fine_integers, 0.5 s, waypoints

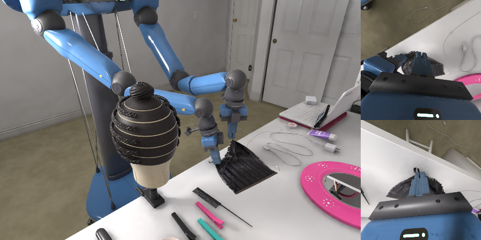R 651 129 755, 21 15 -97, -59 81 0, 2. L 645 214 833, 0 0 -100, 63 78 0, 2. Camera 1114 -410 1297, -70 55 -46, 63 77 -3
65074,12881,75521,-8901,27496,1158,213,64533,21444,83344,10410,29602,26,212

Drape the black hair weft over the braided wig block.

65036,12890,78698,-8968,27500,1166,303,64608,21489,86961,10447,29601,-12,301
